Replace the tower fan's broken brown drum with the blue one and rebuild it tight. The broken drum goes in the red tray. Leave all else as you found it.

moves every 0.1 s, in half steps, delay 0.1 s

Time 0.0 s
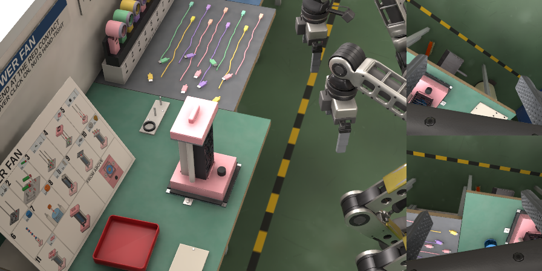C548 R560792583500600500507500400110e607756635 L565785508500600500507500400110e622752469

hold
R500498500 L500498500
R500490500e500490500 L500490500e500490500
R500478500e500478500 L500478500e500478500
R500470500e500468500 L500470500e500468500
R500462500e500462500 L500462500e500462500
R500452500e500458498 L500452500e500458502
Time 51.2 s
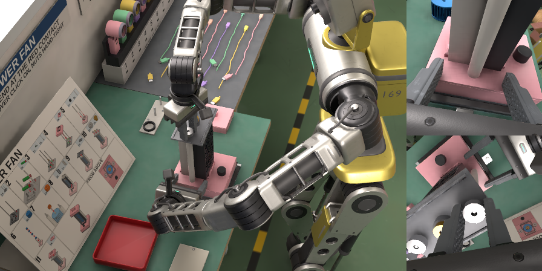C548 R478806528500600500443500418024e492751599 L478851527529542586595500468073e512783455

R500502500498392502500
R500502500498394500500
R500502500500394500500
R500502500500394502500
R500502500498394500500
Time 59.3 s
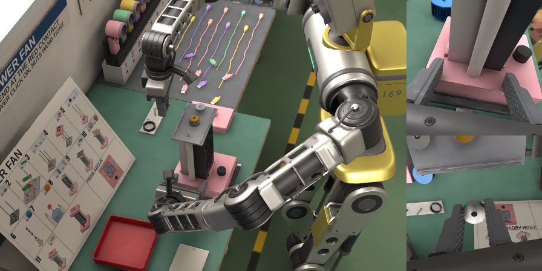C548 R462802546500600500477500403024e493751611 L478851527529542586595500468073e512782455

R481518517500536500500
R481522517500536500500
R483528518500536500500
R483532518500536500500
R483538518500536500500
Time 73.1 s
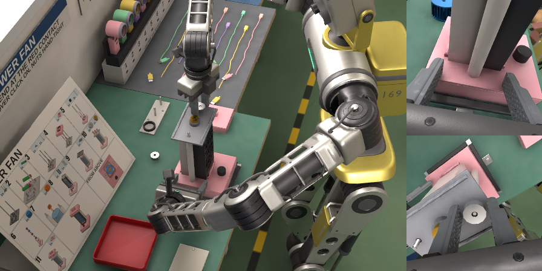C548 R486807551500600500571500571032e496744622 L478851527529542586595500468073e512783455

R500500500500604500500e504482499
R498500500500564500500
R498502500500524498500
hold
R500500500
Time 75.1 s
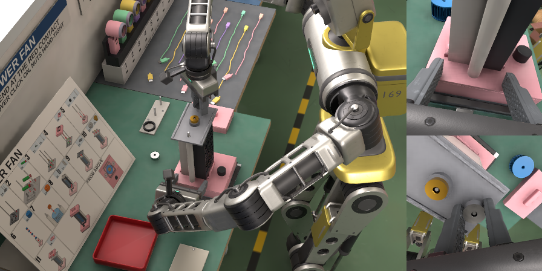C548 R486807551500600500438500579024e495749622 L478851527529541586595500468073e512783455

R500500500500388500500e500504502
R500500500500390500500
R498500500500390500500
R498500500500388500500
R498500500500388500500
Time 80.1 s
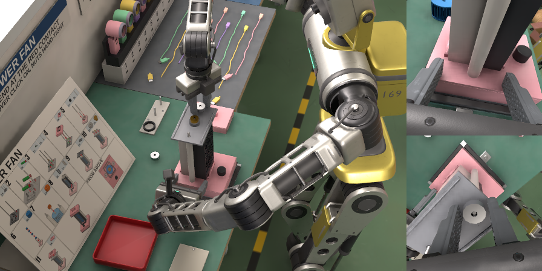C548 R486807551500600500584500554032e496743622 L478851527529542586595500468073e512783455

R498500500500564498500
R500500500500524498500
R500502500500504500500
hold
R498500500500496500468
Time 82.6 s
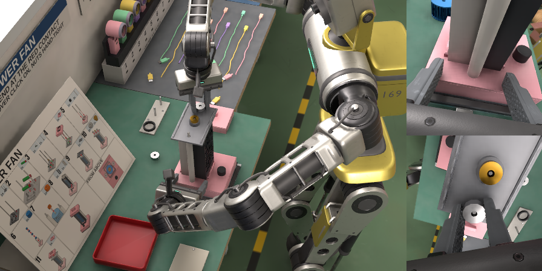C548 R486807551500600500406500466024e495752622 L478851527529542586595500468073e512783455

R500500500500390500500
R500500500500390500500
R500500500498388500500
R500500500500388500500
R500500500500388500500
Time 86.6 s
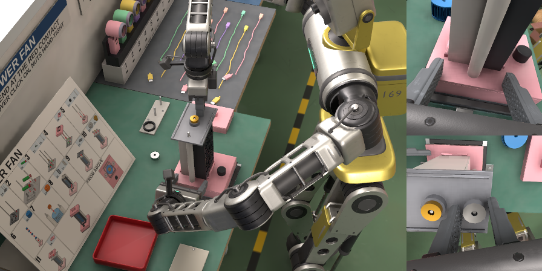C548 R486807551500600500516500599032e495747622 L478851527529542586595500468073e512783455

R500500500500612500500
R500500500500612500500
R498500500498610500500
R498500500500604498500e504484501
R500500500500566498500
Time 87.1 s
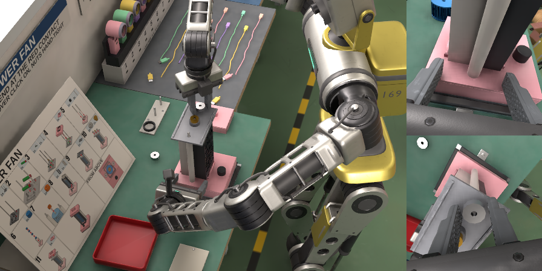C548 R486806551500600500593501536032e496743622 L478851527529542586595500468073e512783455

hold
hold
R498500500500500500500
hold
R500500500500496500467
R500502500500482500500
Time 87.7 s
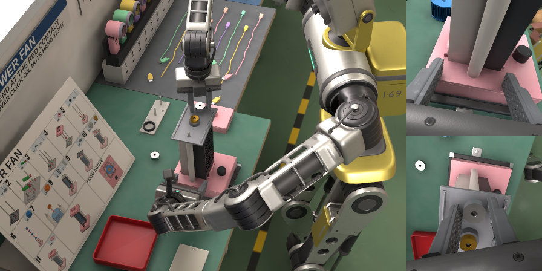C548 R486806551500600500600500507032e497741621 L478851527529542586595500468073e512783455

R498502500500462500500
R500502500500430500500
R498502500500404500500
R498502500500392500500
R498502500500390500500
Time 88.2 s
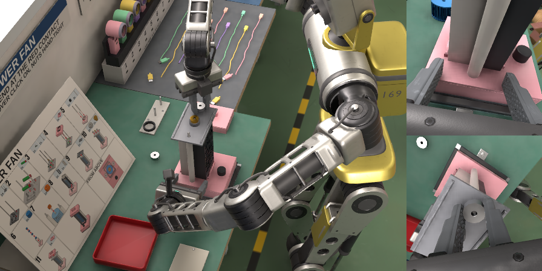C548 R486806551500600500584500554024e496743621 L478851527529542586595500468073e512783455

R498502500500388500500
R498502500500388502500e499506504
R498502500500388500500
R498502500500390500500
R498502500498390500500
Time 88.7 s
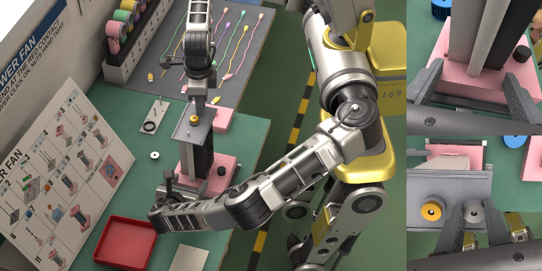C548 R486806551500600500496500600024e495746622 L478851527529542586595500468073e512783455

R498502500500388500500
R498502500500388500500
R498502500498388500500
R498502500498388500500
R498502500500388500500e500504502
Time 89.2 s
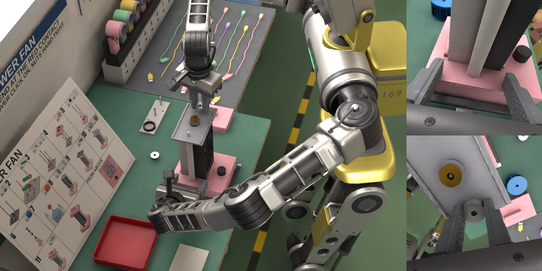C548 R486806551500600500412500547024e495750622 L478851527529542586595500468073e512783455

R498502498498390500500
R500502498498390500500
R500502498500388500500
R500502500500388500500
R500502500498388500500
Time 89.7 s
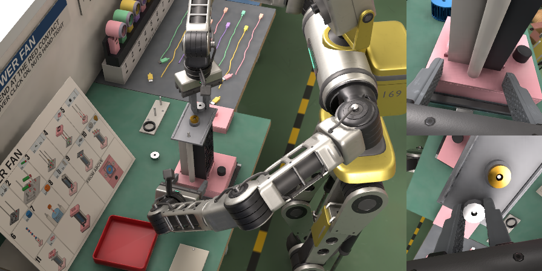C548 R486806551500600500415500447024e495752622 L478851527529542586595500468073e512783455

R500502500500388500500
R500502500500388500500e500502500
R500502500500388500500
R500502500500390500500
R500502500500390500500
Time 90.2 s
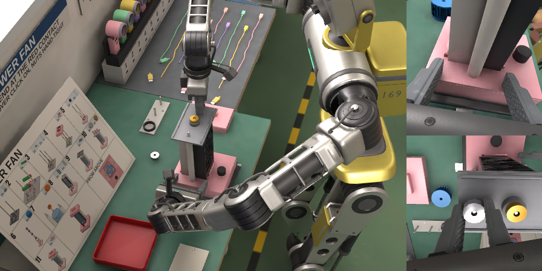C548 R486806551500600500503500400024e495754622 L478851527529541586595500468073e512783455

R500502500500388500500
R500502500500388500500
R500502500500388500500
R500502500500396500500
R500502500500436500500
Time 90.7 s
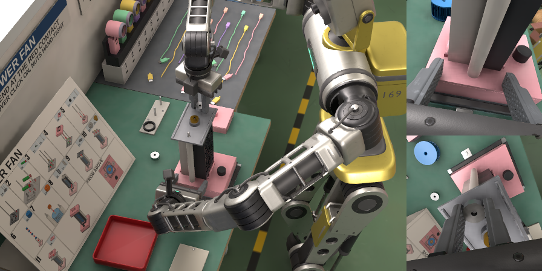C548 R486806550500600500588500453024e494756622 L478851527529542586595500468073e512783455

R500502500500476500500
hold
hold
R500502500500520500510e500492498
R500502500500542500508
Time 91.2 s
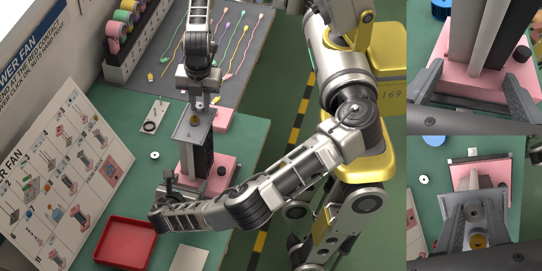C548 R486806550500600500598500480024e494757622 L478851527529542586595500468073e512783455

R498500500500570500500
R498500500500596500500
R498500500500610500500
R500500500500612500500
R500500500500610500500
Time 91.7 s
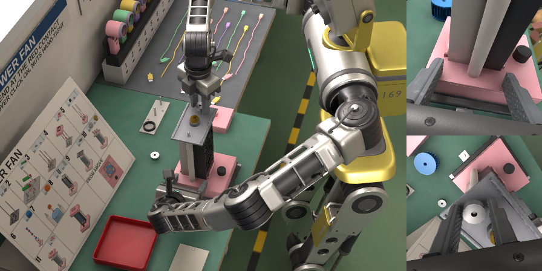C548 R486806551500600500562500421032e494755622 L478851527529542586595500468073e512783455

R498500500500610500500e501490504
R498500500498612500500
R500500500500612500500
R500500500500610498500
R498500500500610500500
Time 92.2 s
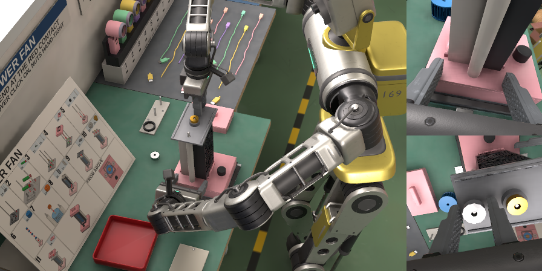C548 R486806551500600500463500407032e495753622 L478851527529542586595500468073e512782455

R498500500500612500500e502486500
R500500500500612500500
R500500500500612500500
R500502500500610500500
R498502500500610500500
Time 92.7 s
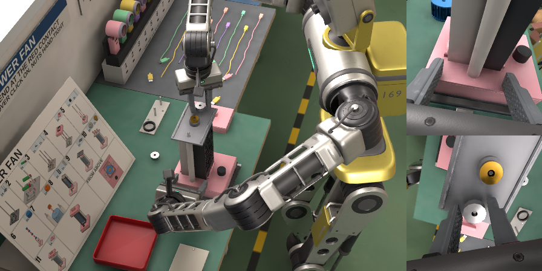C548 R486806551500600500401500486032e495751622 L478851527529542586595500468073e512783455

R498500500500612500500
R498500500500612500500e502486500
R500500500500612500500
R500500500500610500500
R500500498500610500500
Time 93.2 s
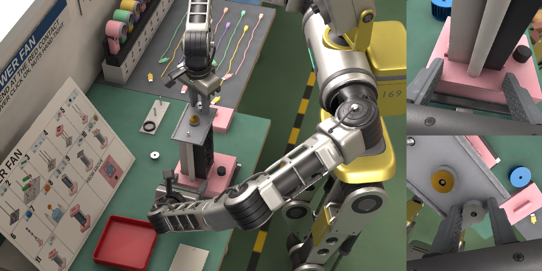C548 R486806551500600500438500578032e495748622 L478851527529542586595500468073e512782455

R500500500500612500500
R498500500500612500500
R498502500500610500500e504484503
R498502500500610500500
R500500500500612500500
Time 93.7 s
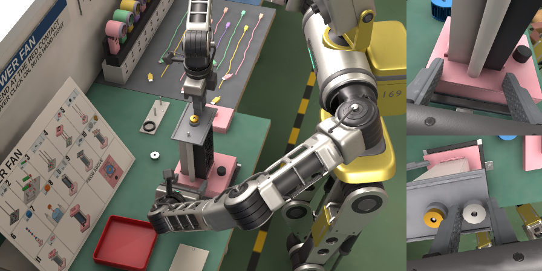C548 R486806551500600500536500593032e496745622 L478851527529542586595500468073e512783455

R500500500500612500500
R500500500500610500500
R500500500500604498500
R498500500500566500500
R498500500
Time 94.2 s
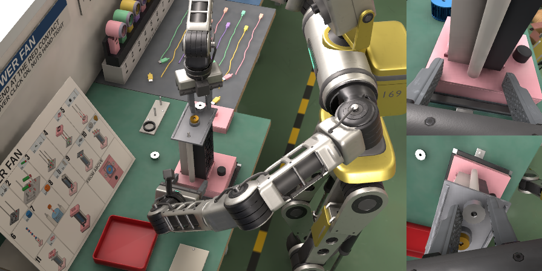C548 R486806551500600500598500518032e496742621 L478851527529542586595500468073e512783455

hold
hold
R500502500498482498468
R500502500498460498500
R498500500500430500500e500502502
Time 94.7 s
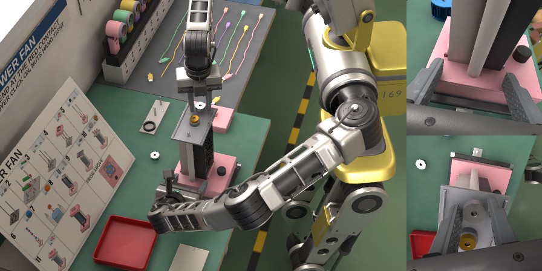C548 R486806551500600500599500513026e496742622 L478851527529542586595500468073e512783455

R498500500500404500500
R498500500500392500500
R498500500500390500500
R498500500500388500500
R498500500500388502500
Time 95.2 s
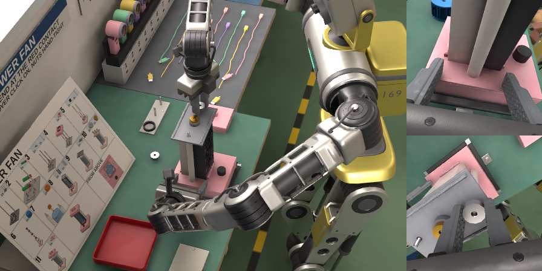C548 R486806551500600500555500583024e496745622 L478851527529542586595500468073e512783455

R498500500500388502500
R498500500500390500500
R498500500500390500500
R498500500500388500500e500504502
R498500500498388500500
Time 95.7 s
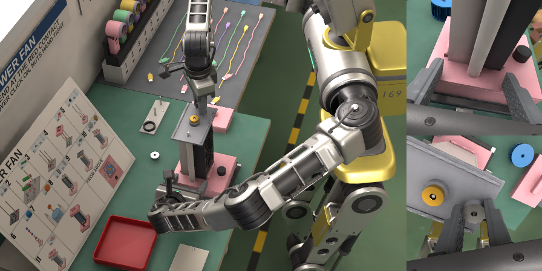C548 R486806551500600500456500590024e495749622 L478851527529542586595500468073e512783455

R498500500498388500500
R498500500500388500500
R498500500498390500500
R500500500498390500500
R500500500500388500500
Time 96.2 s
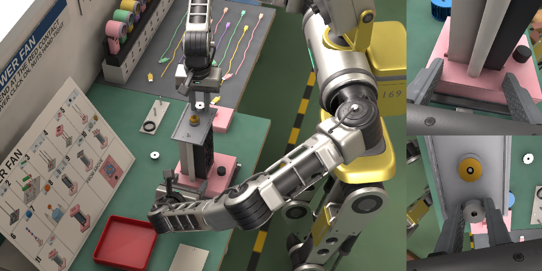C548 R486806551500600500400500507024e495751622 L478851527529542586595500468073e512783455

R500500500500388500500e500500500
R500500500498388500500
R500500500500388500500
R500500500500388500500
R500500500500390500500
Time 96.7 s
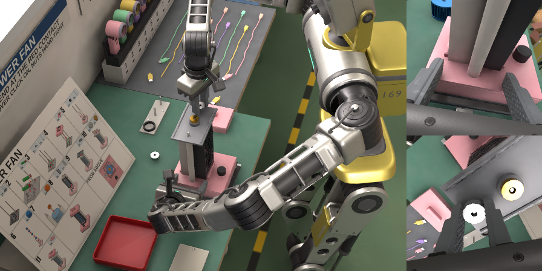C548 R486806551500600500444500417024e495753622 L478851527529542586595500468073e512783455

R500500500500390500500
R500500500500388500500
R500500500500388500500
R500500500500388500500
R500500500500388500500e500500500
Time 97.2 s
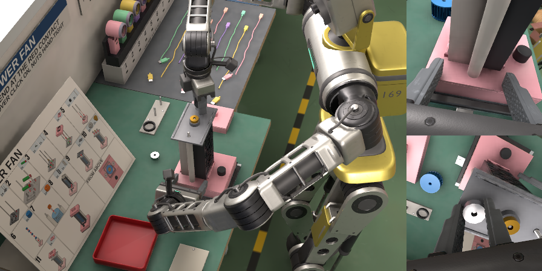C548 R486806551500600500543500410024e494755622 L478851527529542586595500468073e512783455

R500500500500388500500
R498500500500396500500
R498500500500436500500
R500498500500478500500
hold
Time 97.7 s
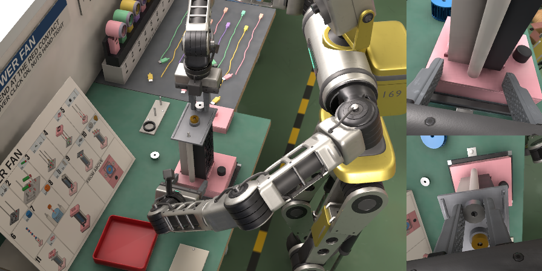C548 R486806551500600500598500478024e494756622 L478851527529542586595500468073e512782455

R498498500
R498498500
hold
hold
hold
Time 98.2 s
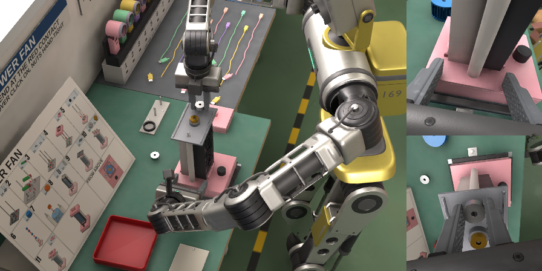C548 R486805551500600500598500479024e494756622 L478851527529542586595500468073e512783455

R500482500
R500464500
R503458507500510500500
R505464517500522500500
R511482536500530500500
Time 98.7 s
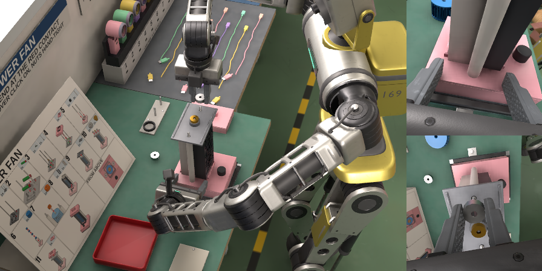C548 R486798552500600500597500474024e495753623 L478851527529541586595500468073e512783455

R516502553500534500500
R519526564500536498500
R519546564500538498500
R516562551500538498500
R513572536502536500500e518530539
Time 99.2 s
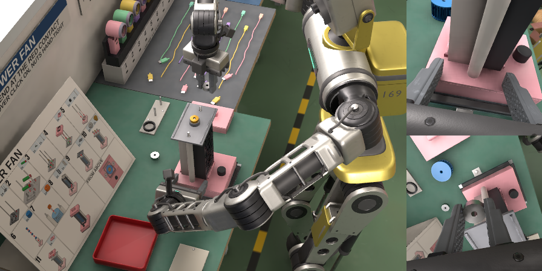C548 R491804566500600499583500444024e500755636 L478851527529542586595500468073e512783455

R507580523502536500500e512530526
R505584517500538500500e511534518
R504586515500538500500
R502588512500536500500
R501592508500536500500
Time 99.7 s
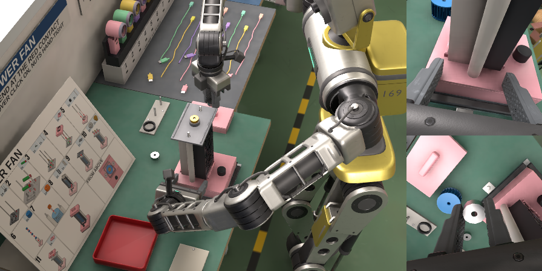C548 R493826572500600500558500419024e504764643 L478851527529542586595500468073e512782455

R501592504498536500500
R502592502498536500500
R500590502500536500500
R498578500500530500500
R498562500500522502500
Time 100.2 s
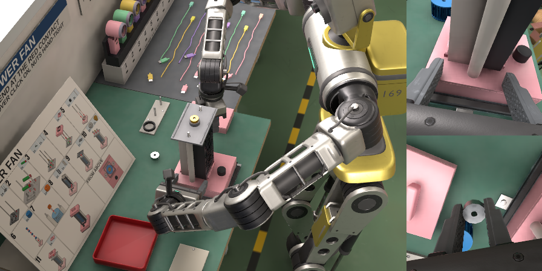C548 R493851573501600500528500404024e506777643 L478851527529542586595500468073e512782455

R500552500500512502500
R500548500500504500500
R500536500
R500522500
R498510500
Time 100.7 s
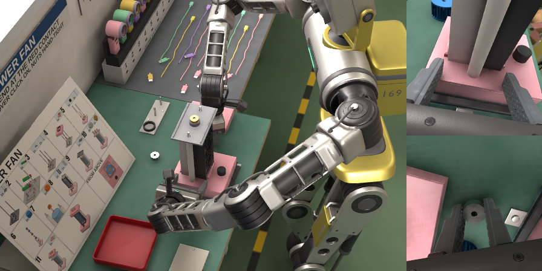C548 R493864573500600500520500402024e507785640 L478851527529542586595500468073e512782455

hold
hold
R500504500500500500517
hold
hold
hold
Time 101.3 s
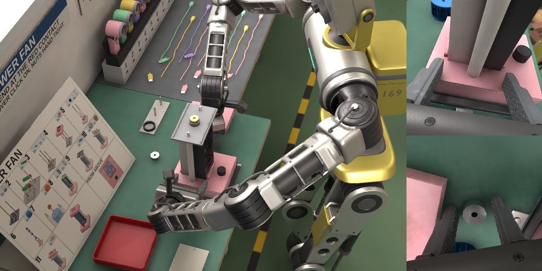C548 R493864573500600500520500402041e507785640 L478851527529542586595500468073e512782455

R498490500
R498470500
R500450500500502500500
R500436500500506500500
R500422500500512500500
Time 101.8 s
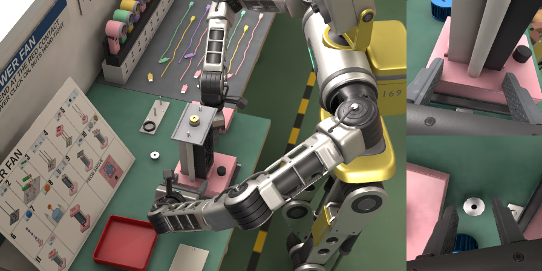C548 R493858573500600500519500402041e507783641 L478851527529542586595500468073e512782455

R498408500500514500500
R498398500500516498500
R500396500500516498500e493446507
R500396500500514500500
R500396500500514500500
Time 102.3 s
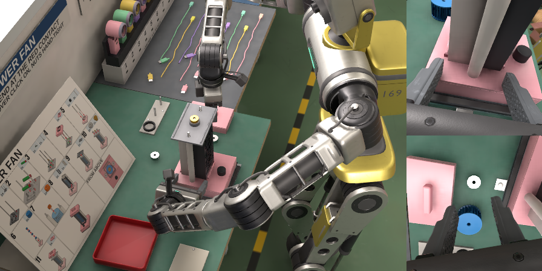C548 R493833573500600500506500400041e505771645 L478851527529541586595500468073e512782455

R498396498500516498500
R497396493500518498500
R493406479500518500500
R487420455500518500500
R476444432502518498500
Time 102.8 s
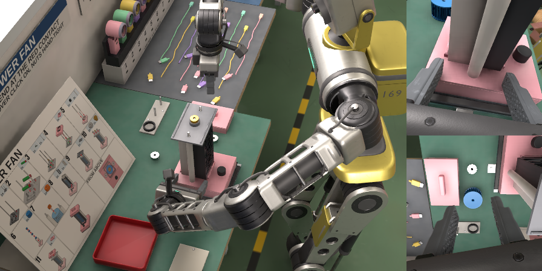C548 R493805572499600499491499400041e504758643 L478851527529542586595500468073e512782455

R469470412502518498500
R466492402500516500500e466482406
R466504402498516502500
R471514415498514502500
R479526438500512500500
